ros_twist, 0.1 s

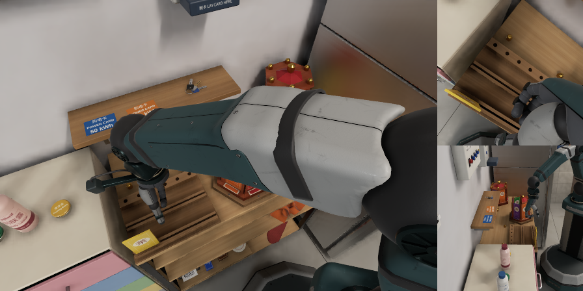R 491 -117 198, -29 53 -80, 38 -70 -60, 15, tips 15 41 124, 23 70 98, 5 72 104. Base. Camera 317 54 730, 13 -58 -80, -98 -20 -1

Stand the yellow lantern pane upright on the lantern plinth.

twist: {linear: {x: 0.135, y: 0.134, z: -0.079}, angular: {x: 0.00, y: 0.02, z: 0.53}}
gripper: {position: 0.015}
thumb: {thumb_x: 0.000, thumb_y: 0.000, thumb_z: 0.000}
index: {index_x: 0.000, index_y: 0.000, index_z: 0.000}
middle: {middle_x: 0.000, middle_y: 0.000, middle_z: 0.000}
cmd_vel: {linear: {x: 0.000, y: 0.000}, angular: {z: 0.00}}
